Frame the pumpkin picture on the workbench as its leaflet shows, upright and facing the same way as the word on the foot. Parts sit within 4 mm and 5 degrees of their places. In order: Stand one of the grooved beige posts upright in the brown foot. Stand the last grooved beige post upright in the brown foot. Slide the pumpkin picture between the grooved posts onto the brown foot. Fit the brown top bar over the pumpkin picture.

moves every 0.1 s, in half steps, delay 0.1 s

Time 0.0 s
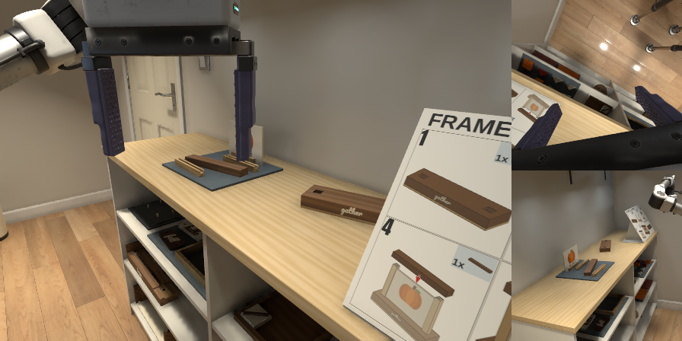C519 R484519319500600500401500513110e431485389

hold
R500494500
R500480500e500482500
R500464500e500464500
R500450500e500450500
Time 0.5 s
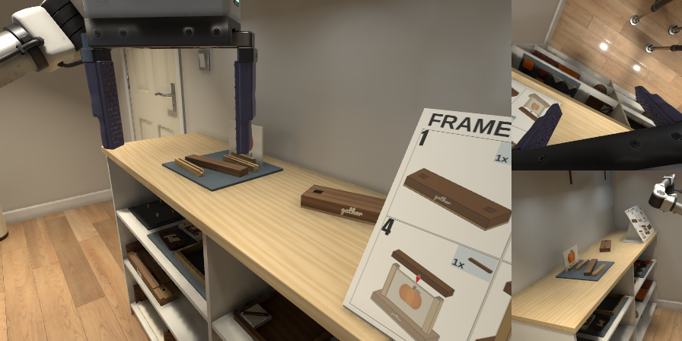C519 R484516319500600500401500513110e431484389

R500446500e499450498
R500450500e499454498
R500462500e500460500
R500478500e501470504
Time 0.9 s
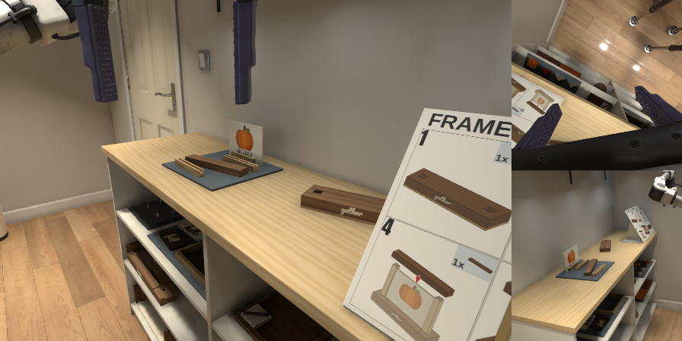C519 R484506319500600500401500513110e431474389

R500492500
hold
hold
hold
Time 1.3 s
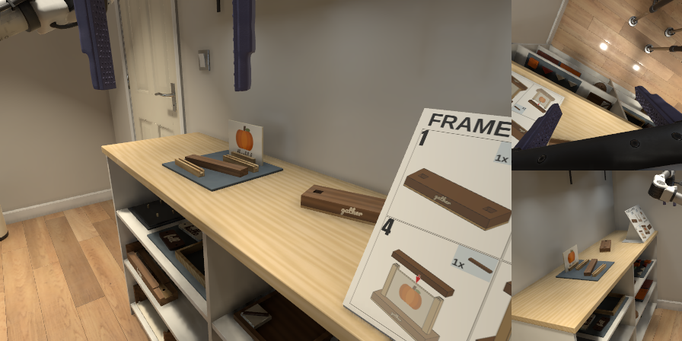C519 R484505319500600500401500513110e432470389

hold
B501501500
B506504500
B516510500
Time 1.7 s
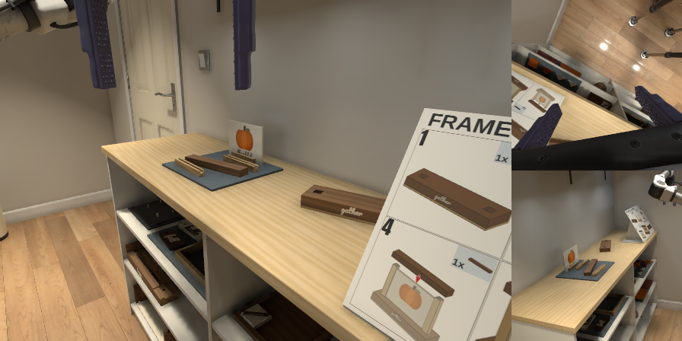C519 R484504319500600500401500513110e432470389

B527518500
B538526500
B546532500
B552535500
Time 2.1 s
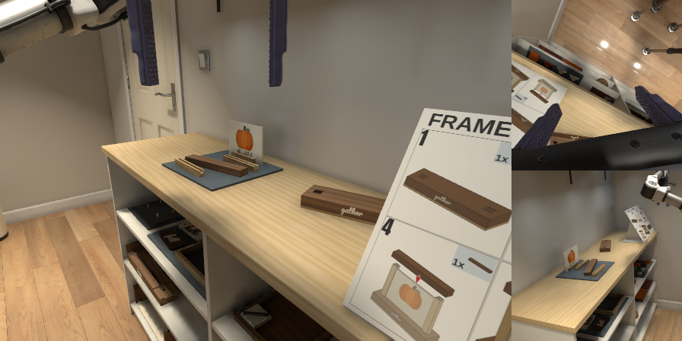C519 R493504330501600500401501513110e439470398

B556538500
B558539500
B557538500
B553535500
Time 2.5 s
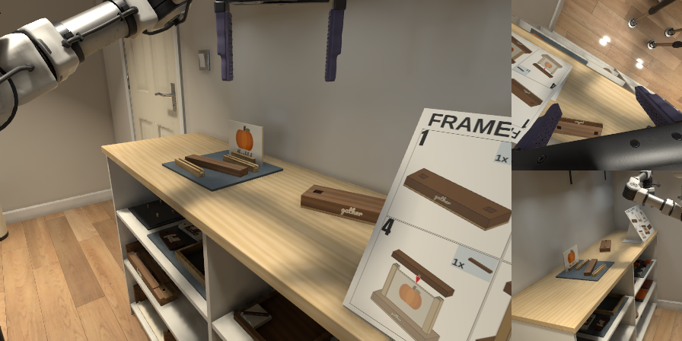C519 R510505351500600500401500513110e456470419

B547532500
B539527500
B530520500
B519513500
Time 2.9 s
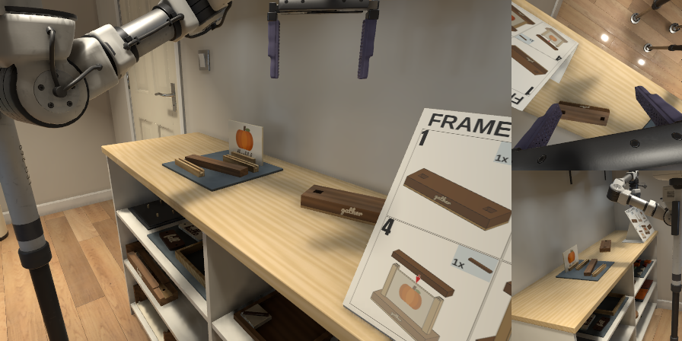C519 R524505369500600500401500513110e471470437

B508506500
hold
hold
hold
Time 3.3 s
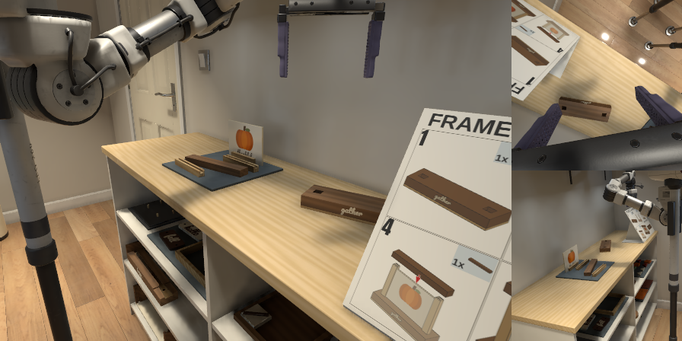C519 R526504372500600500401500513110e474470442

hold
hold
hold
hold
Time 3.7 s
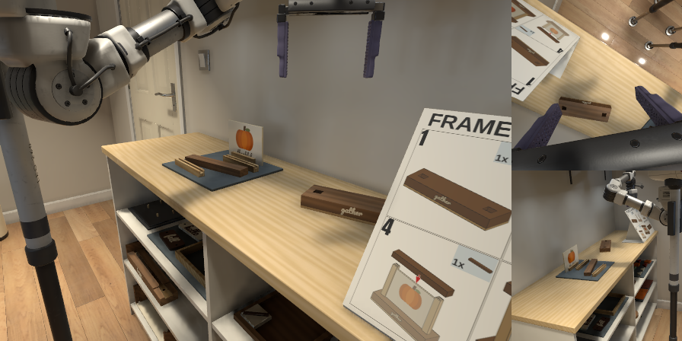C519 R526504372500600500401500512110e474470441

hold
R499502503
R500508514503496501500
R501520538507490500500
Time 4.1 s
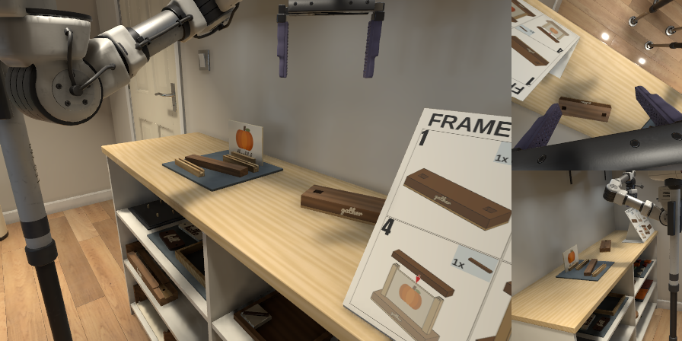C519 R526505372500600500401500512110e474470442

R501534567513484498500
R497548596519478499500
R489560620523472502500
R477568641526466502500e428504546
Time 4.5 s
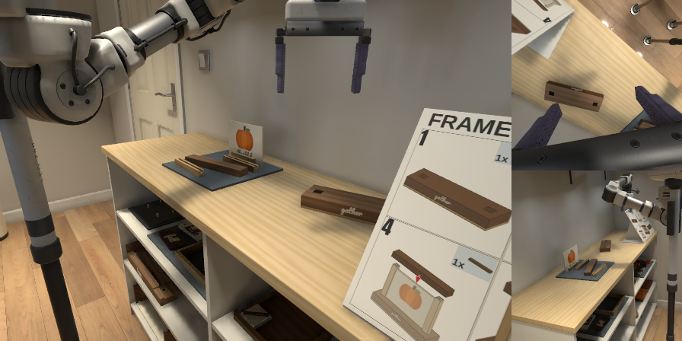C519 R526512387500599510400500500110e469471446

R458574656528464503500e411502548
R438576665531464506500e403504546
R420578665532462508500e398508542
R403576660530462509500e391506535
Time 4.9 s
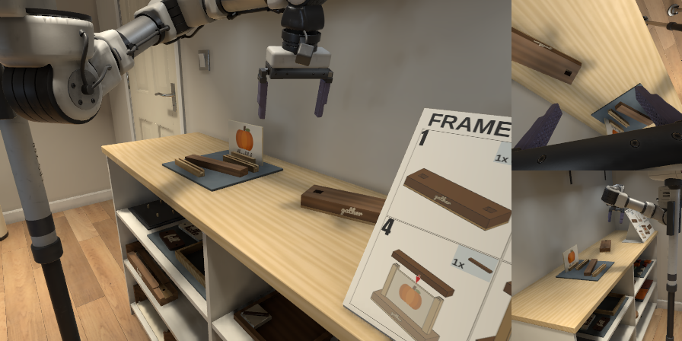C519 R516528418492596528403499475110e452473456

R388572648528464510500e388504527
R378564630524468510500e391508520
R378556609522472512500e398508513
R381550588519474511500e405506506
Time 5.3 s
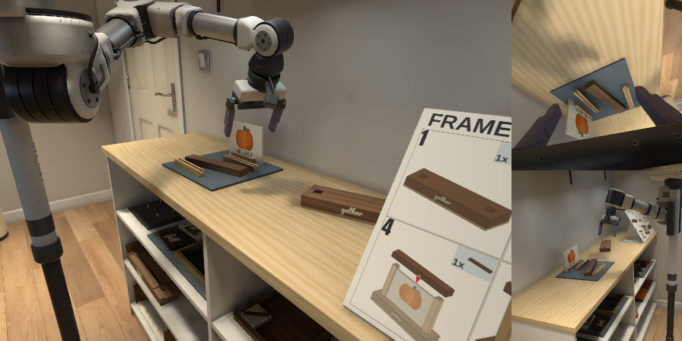C519 R494542447478588541412500453110e430474462

R392540565516478509500e418504500
R409532547510482508500e433504497
R430524532507488507500e447502497
R455516519505492504500e471504496
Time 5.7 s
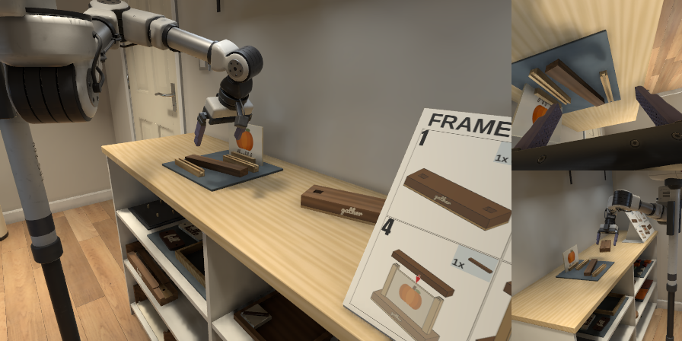C519 R473550460466582546420500440110e413476462

R480506509504496502500
hold
hold
hold
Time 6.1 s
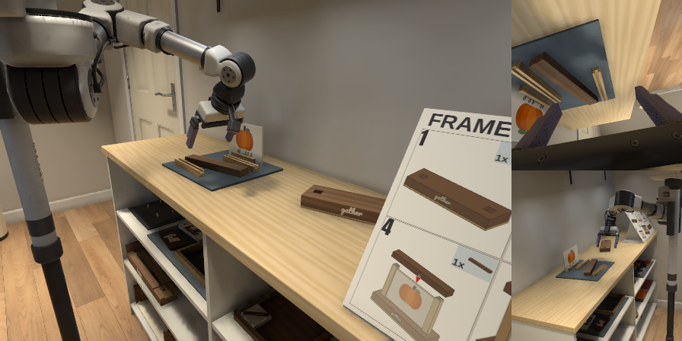C519 R469551461464581546421500438110e409476462

R498500501500500500460
R497504502500500500460
R493510507500500500460
R487518516500500500460
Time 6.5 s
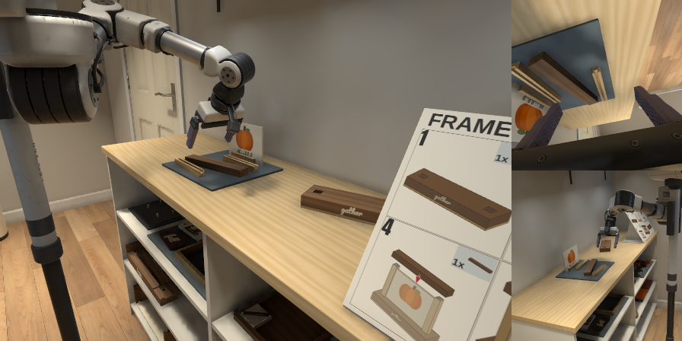C519 R469552462464581546421500438101e408476462

R482526524500500500460
R477530527500500500460
R477530527500500500468
R485522520
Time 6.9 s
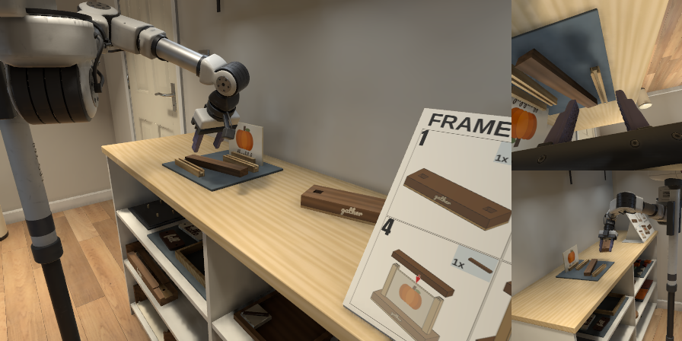C519 R464557467464581546421500438042e404479462

R490514514
hold
hold
R500500500
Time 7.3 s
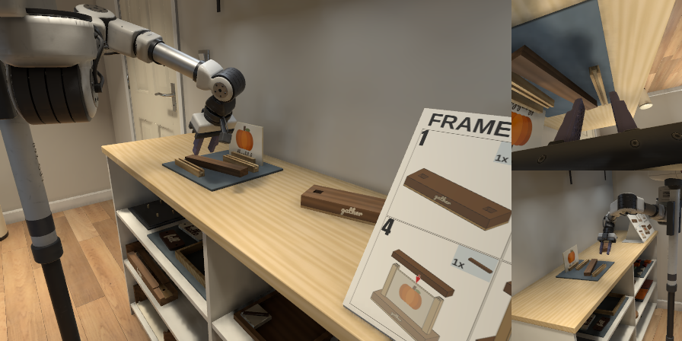C519 R463559469464581546421500438038e402479462

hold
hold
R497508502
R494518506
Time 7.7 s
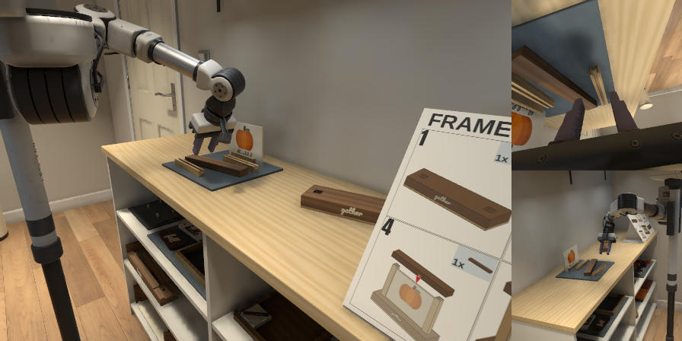C519 R463559469464581547421500438038e402479462

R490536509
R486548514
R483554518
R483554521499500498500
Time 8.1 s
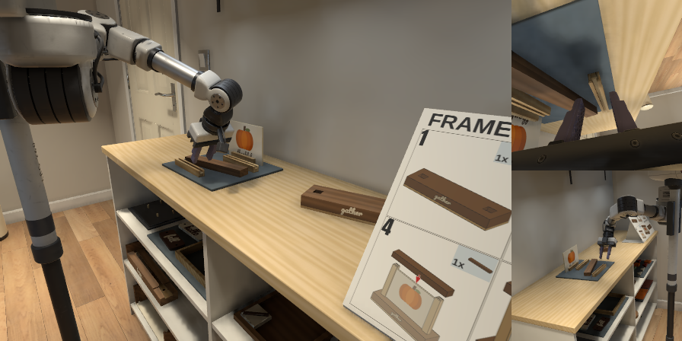C519 R460567471464581546421500438038e401482463

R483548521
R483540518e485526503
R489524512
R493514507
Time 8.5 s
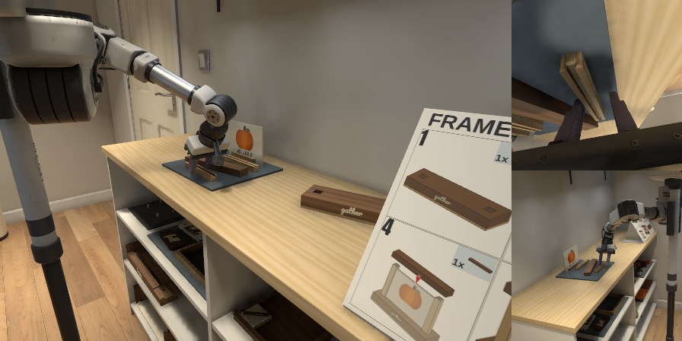C519 R457576475464581546421500438038e399488464

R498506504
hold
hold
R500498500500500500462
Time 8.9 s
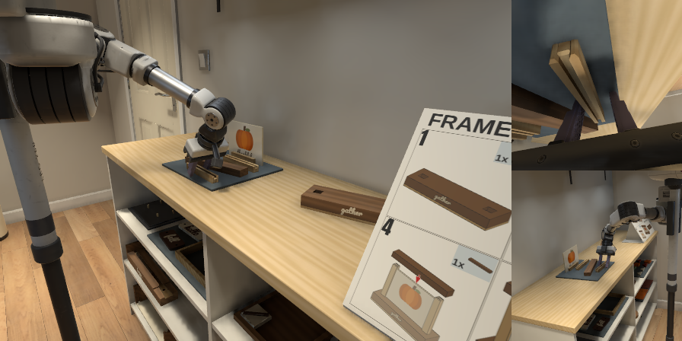C519 R457577476464581546421500439038e398489464

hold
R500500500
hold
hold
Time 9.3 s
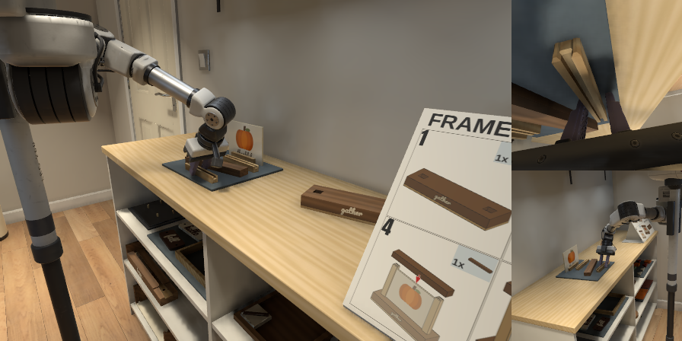C519 R457577476464581546421500438021e398489464

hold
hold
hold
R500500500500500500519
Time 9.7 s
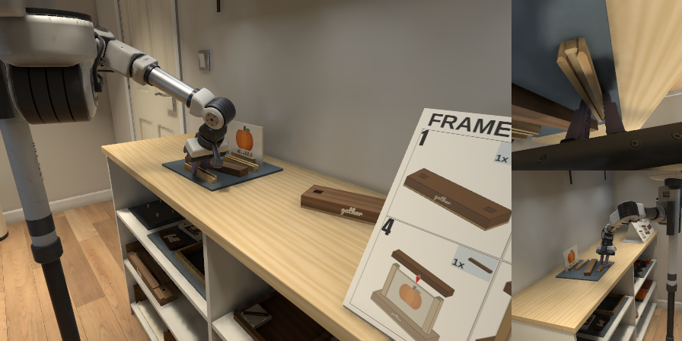C519 R457577476464581546421500438019e398489464

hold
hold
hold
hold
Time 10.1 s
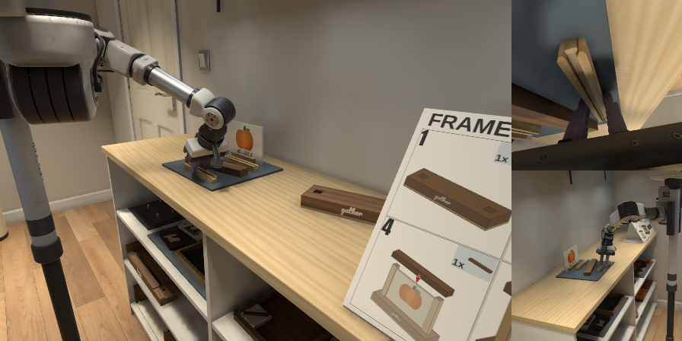C519 R457577476464581546421500438030e398489464

hold
R500496500
R500488500
R502478499
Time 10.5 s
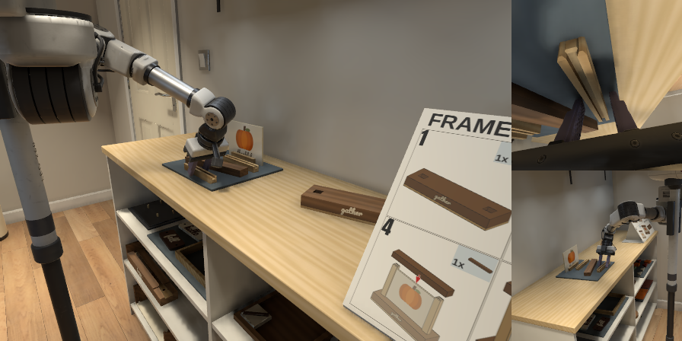C519 R457577476464581546421500438038e398489464

R504464495
R512458485
R522460471
R530468463
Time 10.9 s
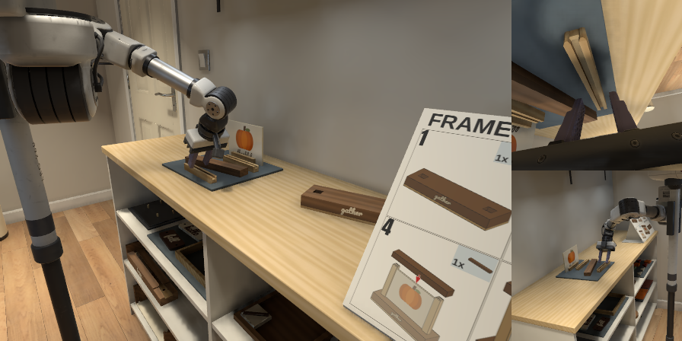C519 R458570474464581546421500438038e398485463

R536478457
R529486461
R522492471e529510507
R512496485e515508504
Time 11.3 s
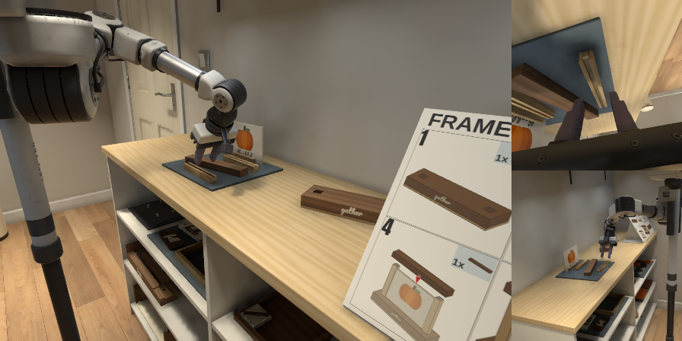C519 R464565466464581546421500438038e405483464

R506500494
hold
hold
R504502495
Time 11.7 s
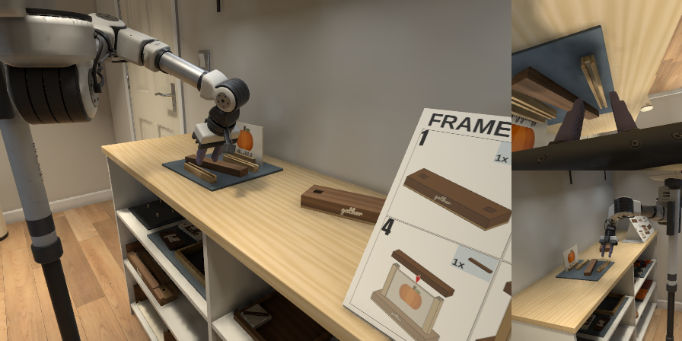C519 R466565465464581546421500438038e407484464

R510502486
R519504475501500502500
R525508469
R520516477
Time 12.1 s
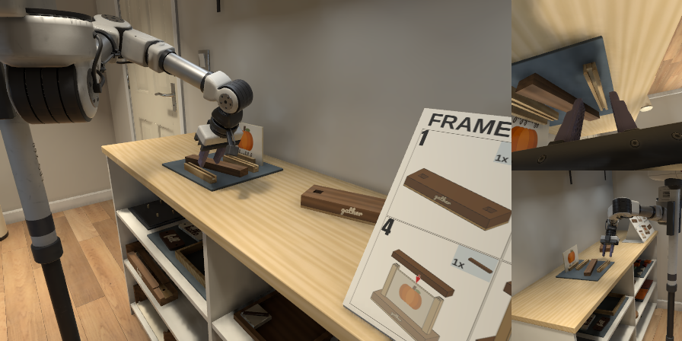C519 R468566461464581546421500438038e410484465

R509526489
R496534505
R490538514
R486536519
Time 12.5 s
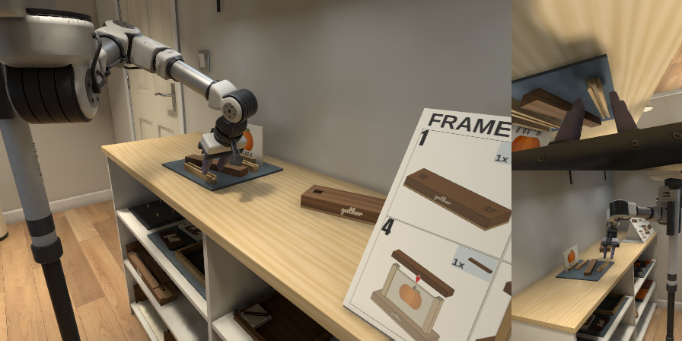C519 R469571460463581547421500438038e415488466

R487532516
R491522511
R494512506
R498504504
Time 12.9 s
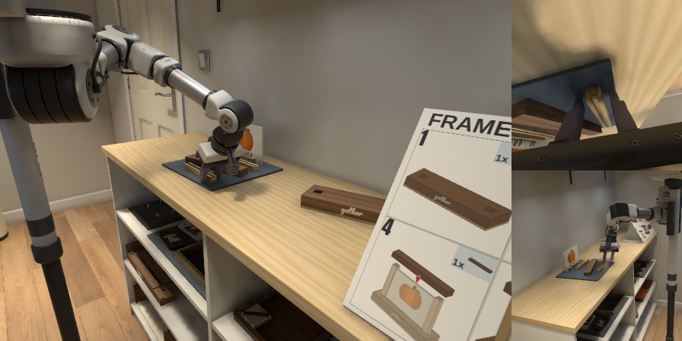C519 R467577463464581547421500438038e413490467

hold
hold
R500500500500500500462
hold
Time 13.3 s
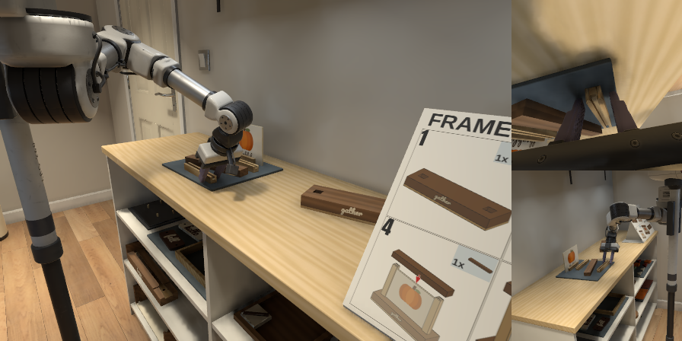C519 R467577463464581547421500438038e413491467

hold
hold
hold
hold
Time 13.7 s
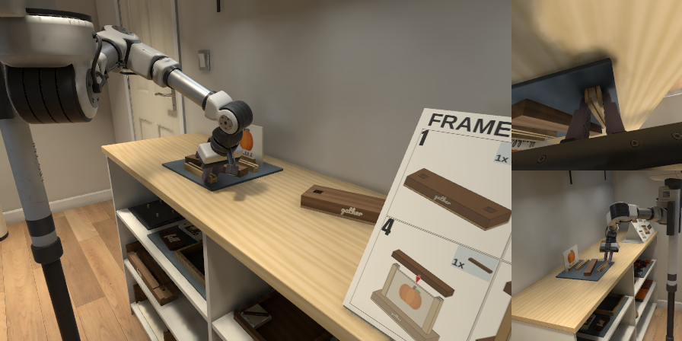C519 R467577463464581547421500438019e413491467

hold
hold
R500492500
R502484499
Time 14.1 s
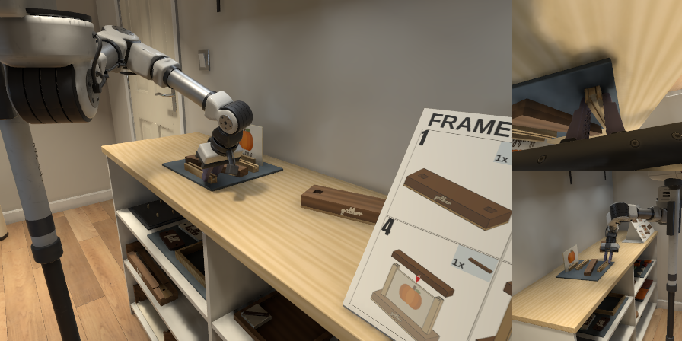C519 R467577463464581547421500438019e413491467

R502468499e491488497
R505456497499500498500
R519444489
R540438478496498498500
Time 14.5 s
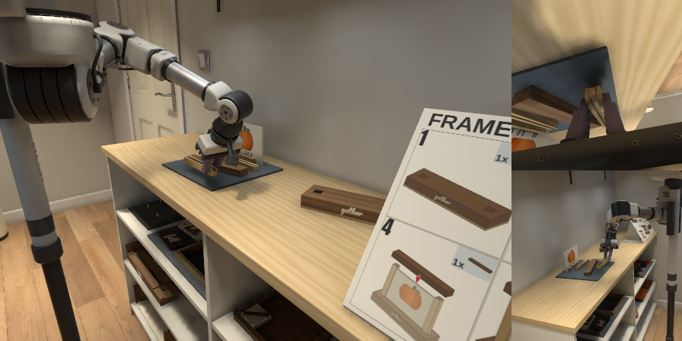C519 R469569462464581546421500438019e412487466

R565436464494498494500
R584440453491498490500
R600444445487496485500
R607450440480494477500
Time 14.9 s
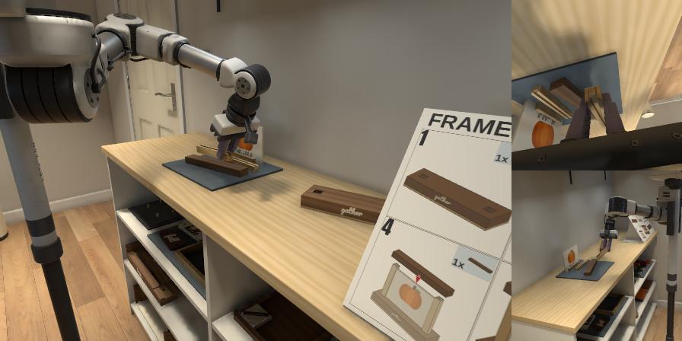C519 R482558455468585541422501437019e419483466

R613456436473492470500
R614458433467492462500
R617460431462492458500
R619460430461490456500e532546508
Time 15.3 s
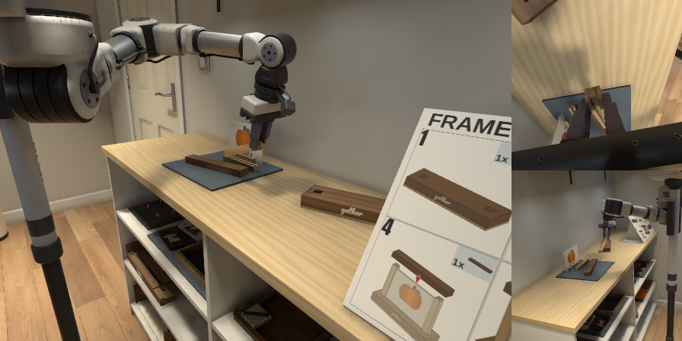C519 R504549442486596522426505432019e430485466

R620462431460490455500
R622464430460490455500
R622466430459490453500
R622466430459490453500
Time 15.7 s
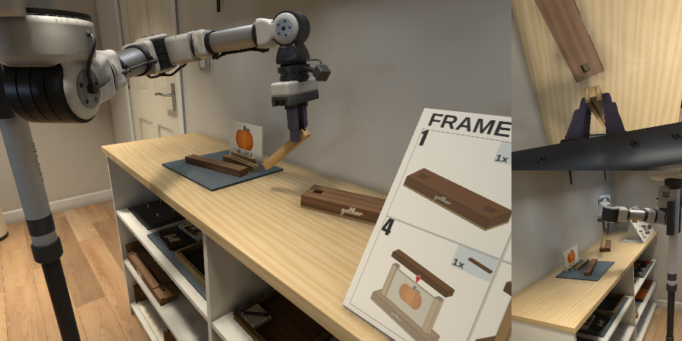C519 R528541427515599495433506426019e437494467

R621466433459488453500
R621466433459488453500
R623470432460490455500
R621476433464490457500
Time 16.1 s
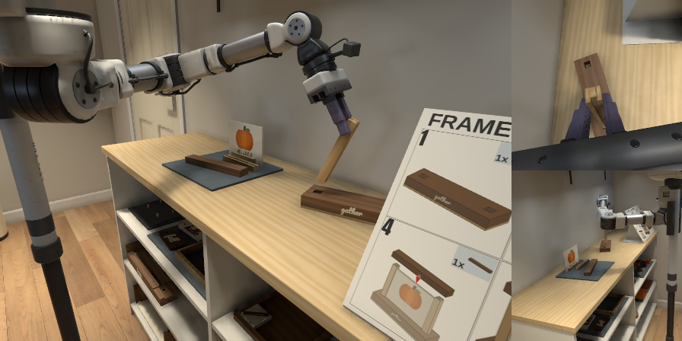C519 R553534414545584471441504420019e445506466

R611488440467490462500
R594500449473492467500
R566514465482494476500
R540522480490496485500
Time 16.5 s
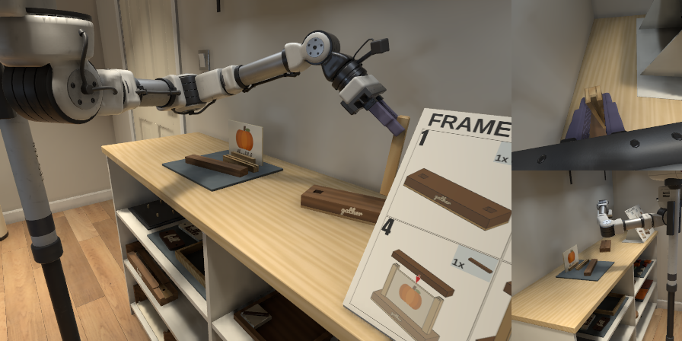C519 R573532402565564458446500416019e455519462

R519524492494498492500
R506518498
hold
R500504500
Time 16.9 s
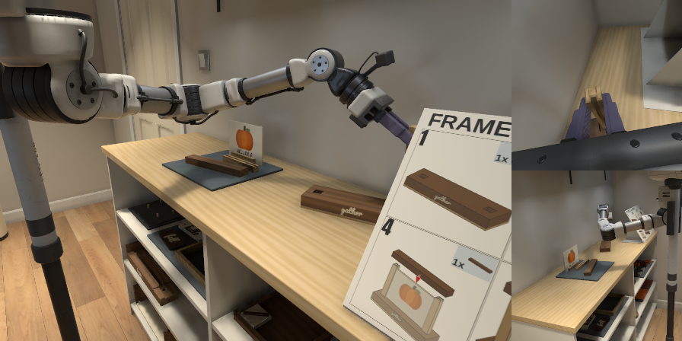C519 R577536400569559457447500415019e457525461

R500502500
hold
hold
R499500503
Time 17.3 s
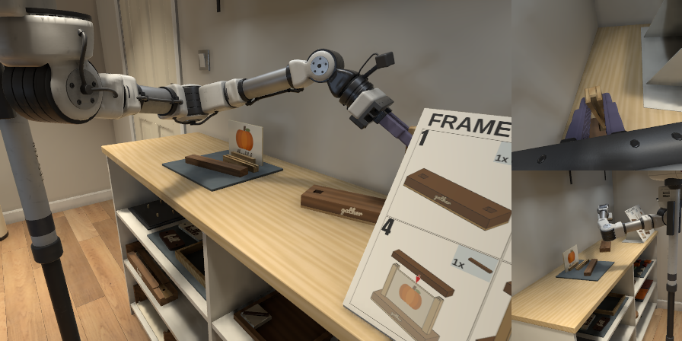C519 R577536400569559457447500415019e457525461

R501502504
R503504508
R506506508
R506508508
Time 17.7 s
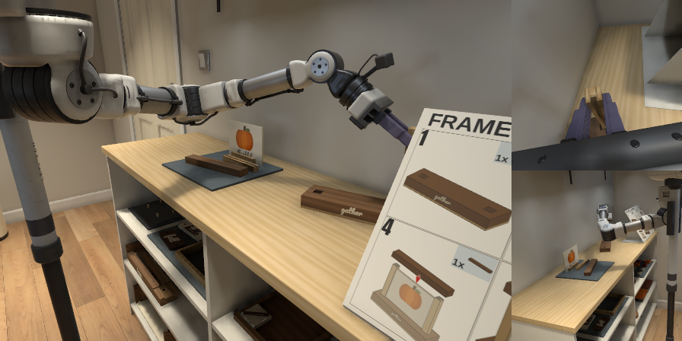C519 R577537401569559457447500415019e457525461

R504508509
R503508508
R502508506
R501510502
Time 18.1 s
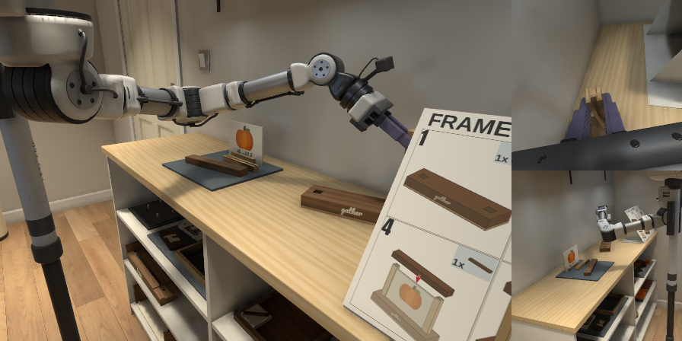C519 R578539403569559457447500415019e456526461

R501512502
R500512500
R500512500
R500512500
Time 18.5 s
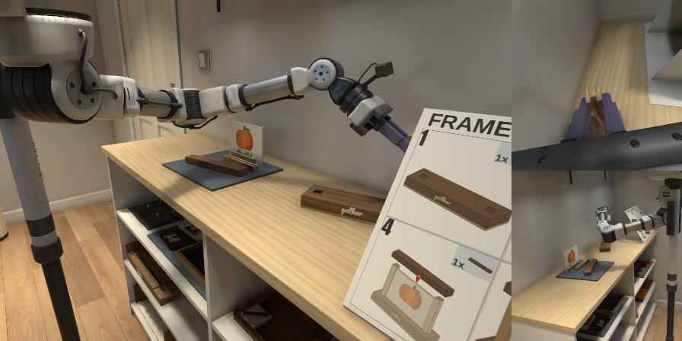C519 R578541403569559457447500415019e456528460

R500512500
R500512500
R500512500
R500512500
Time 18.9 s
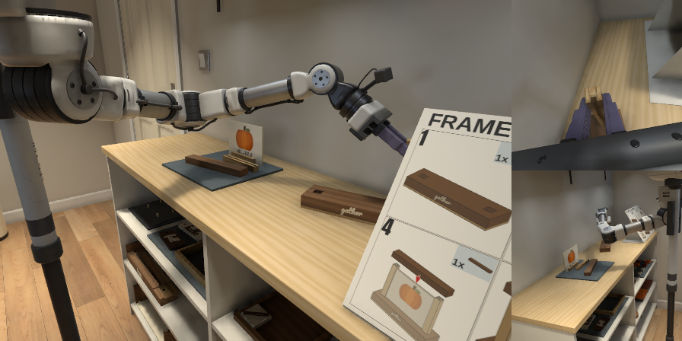C519 R578544403569559457447500415019e456529460

R500512500
R500512500
R500512500
R500512500
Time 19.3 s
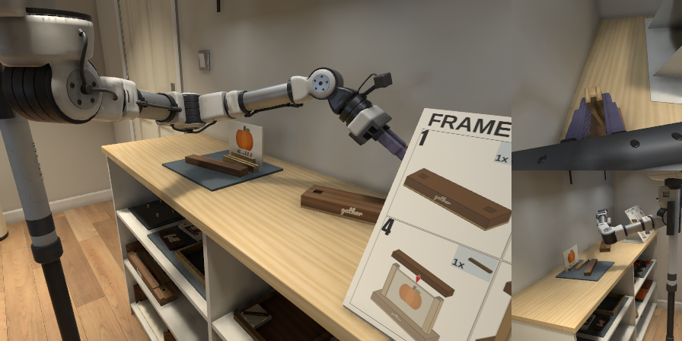C519 R578546403569559457447500415019e455531460

R500512500
R500516500
R500520500
R502502499
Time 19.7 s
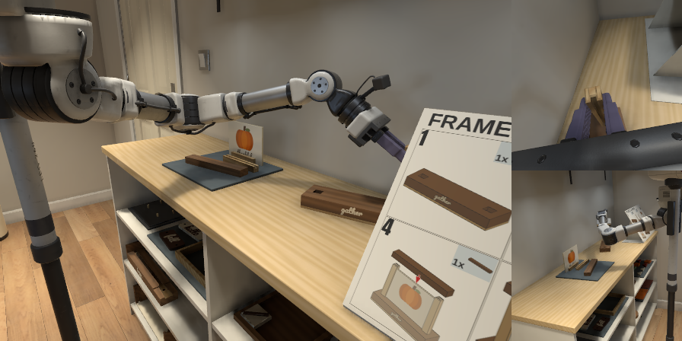C519 R578546403569558457447500415019e455531460

hold
hold
hold
hold
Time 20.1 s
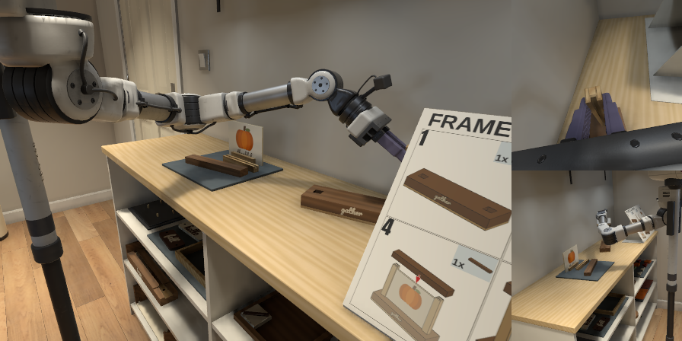C519 R578546403569559457447500415019e455531460

hold
R500502500500500500523
hold
hold
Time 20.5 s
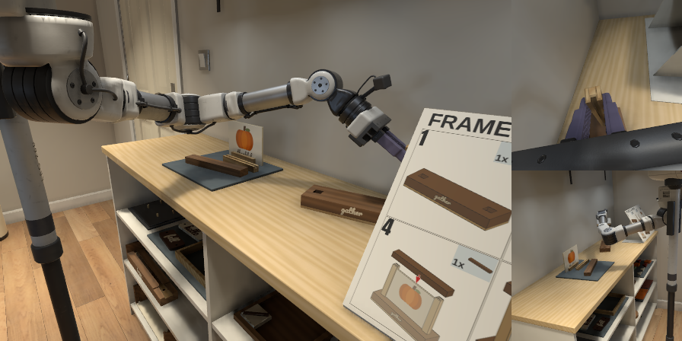C519 R578546403569558457447500415019e455531460

hold
R500500500
hold
R498498501
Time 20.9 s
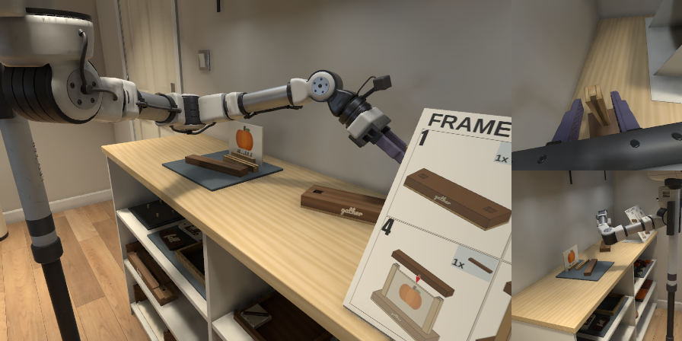C519 R578547403569559457447500415042e455531460

R497492502
R492484506
R482472510501500502500
R473466518502500503500
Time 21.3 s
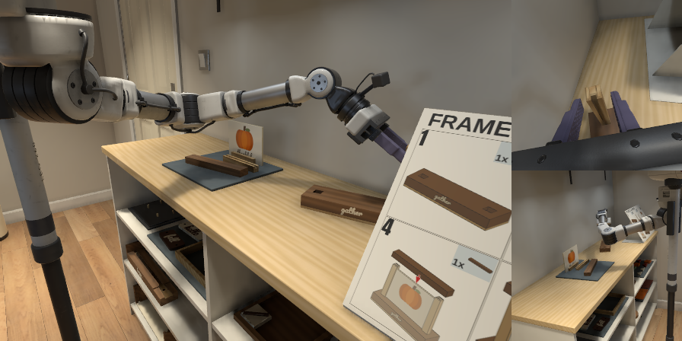C519 R577545404569559457447500415042e455530460

R462468530507502510500
R450482543515504519489
R438500559525504529500
R429518570533506538500
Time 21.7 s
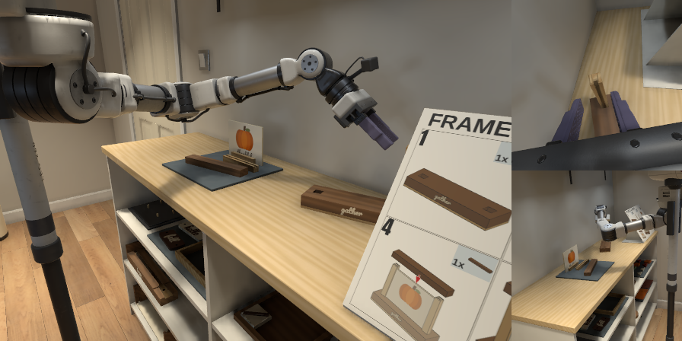C519 R569539411563567461446502416042e450524463

R421530580539508544500
R419536584541508547500
R416536586542508549500
R416534586541506550500
